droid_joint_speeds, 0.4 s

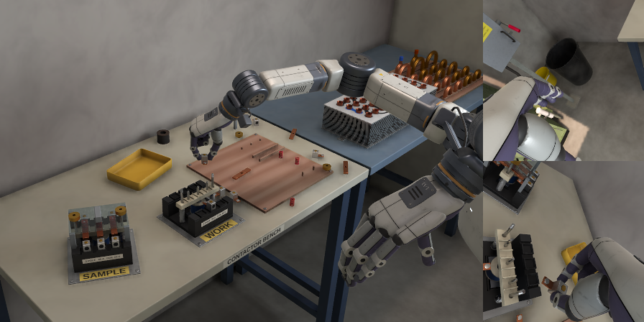R joints 108 53 -105 77 75 -62 31, 693 -399 138, 2 -13 -99, 100 -9 3, 4, tips 15 33 124, 16 59 125, 7 45 63, -10 43 56, -22 42 51. L joints 129 57 -84 88 91 -98 31, 526 336 390, 0 0 -100, -100 0 0, 96, tips 15 12 123, 21 -106 124, 4 -106 125, -13 -107 122, -28 -104 102. Torso joints 556. Base. Camera 836 895 904, -16 -84 -51, -99 17 3

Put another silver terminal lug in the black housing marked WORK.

[-0.36, -0.43, 0.27, -0.86, 0.79, 0.35, -1.74, 1.00, 0.000, 0.000, 0.000, 0.000, 0.000, 0.000, 0.000, 0.000, 0.000, 0.000, 0.000, 0.000, 0.000, 0.000, 0.000, 0.00, 0.00, 0.00, 0.00, 0.00, 0.00, 0.00, 0.00, 0.000, 0.000, 0.000, 0.000, 0.000, 0.000, 0.000, 0.000, 0.000, 0.000, 0.000, 0.000, 0.000, 0.000, 0.000, 0.000, 0.000, 0.000, 0.000]
